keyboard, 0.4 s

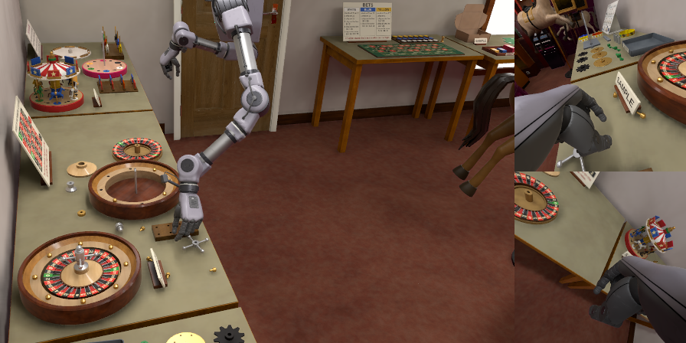R -334 848 2315, 28 93 25, -93 33 -17, 10, tips 15 29 124, 22 64 126, 5 44 74, -11 40 66, -27 38 59. L -174 1011 1293, -32 94 -11, -48 -6 88, 13, tips 15 -27 125, 22 -66 126, 5 -44 74, -11 -40 66, -27 -38 60. Base. Camera 1078, 4 50 86, 100 -9 0

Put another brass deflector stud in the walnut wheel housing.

B 30 49 9.9
